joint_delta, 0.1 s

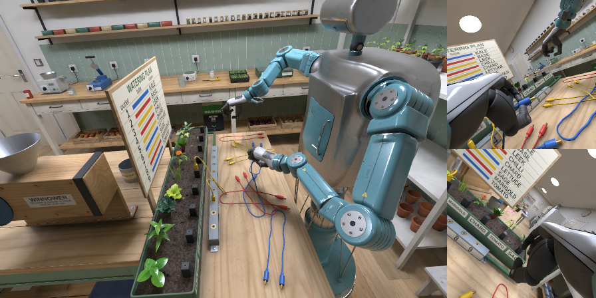R joints 103 85 -126 135 6 -49 89, 444 -332 175, 36 0 -93, 93 0 36, 12, tips 17 28 106, 18 66 108, 6 44 74. L joints 33 40 -81 125 -32 -40 87, 360 -19 107, 34 -55 -76, -71 39 -59, 1, tips 18 -35 106, 18 -58 107, 6 -45 63. Torso joints 380. Base. Camera 479 717 652, 1 -84 -54, -100 3 -7

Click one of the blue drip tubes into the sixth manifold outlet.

R500500500500499500500501t500499501i500500500m500500500 L479482549433313614527499t503478485i505521485m500500500 B500500500
